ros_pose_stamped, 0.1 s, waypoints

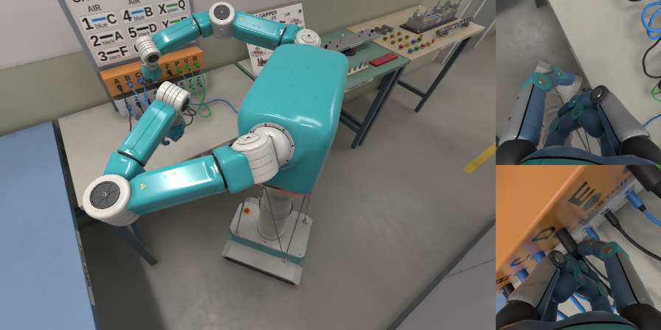R 654 -128 1001, 42 -32 -85, -68 51 -53, 0, tips 0 18 95, 7 0 122, 0 -16 67, -9 0 121. L 375 170 1016, 35 -11 -93, 89 -27 36, 0, tips 0 -18 95, 15 0 123, 0 16 67, -15 0 123. Base. Camera -59 622 1597, 20 -59 -78, -94 -34 1
right_pose: {position: {x: 0.6543, y: -0.1280, z: 1.0015}, orientation: {x: -0.432, y: 0.859, z: -0.246, w: 0.124}}
right_gripper: {position: 0.0000}
right_thumb: {thumb_x: 0.0000, thumb_y: 0.0182, thumb_z: 0.0954}
right_index: {index_x: 0.0070, index_y: 0.0000, index_z: 0.1216}
right_middle: {middle_x: 0.0000, middle_y: -0.0162, middle_z: 0.0665}
right_ring: {ring_x: -0.0092, ring_y: 0.0000, ring_z: 0.1212}
left_pose: {position: {x: 0.3748, y: 0.1700, z: 1.0164}, orientation: {x: 0.788, y: 0.587, z: 0.110, w: 0.150}}
left_gripper: {position: 0.0000}
left_thumb: {thumb_x: 0.0000, thumb_y: -0.0181, thumb_z: 0.0953}
left_index: {index_x: 0.0149, index_y: 0.0000, index_z: 0.1230}
left_middle: {middle_x: 0.0000, middle_y: 0.0161, middle_z: 0.0667}
left_ring: {ring_x: -0.0149, ring_y: 0.0000, ring_z: 0.1234}
base: {forward: 0.0000, left: 0.0000, turn_left: 0.000}

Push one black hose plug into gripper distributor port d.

right_pose: {position: {x: 0.6541, y: -0.1294, z: 1.0019}, orientation: {x: -0.425, y: 0.860, z: -0.254, w: 0.123}}
right_thumb: {thumb_x: 0.0000, thumb_y: 0.0229, thumb_z: 0.0837}
right_index: {index_x: -0.0055, index_y: 0.0000, index_z: 0.1135}
right_middle: {middle_x: 0.0000, middle_y: -0.0160, middle_z: 0.0754}
right_ring: {ring_x: 0.0038, ring_y: 0.0000, ring_z: 0.1135}
left_pose: {position: {x: 0.3762, y: 0.1686, z: 1.0164}, orientation: {x: 0.785, y: 0.591, z: 0.111, w: 0.149}}
left_thumb: {thumb_x: 0.0000, thumb_y: -0.0238, thumb_z: 0.0848}
left_index: {index_x: 0.0151, index_y: 0.0000, index_z: 0.1231}
left_middle: {middle_x: 0.0000, middle_y: 0.0166, middle_z: 0.0759}
left_ring: {ring_x: -0.0148, ring_y: 0.0000, ring_z: 0.1234}
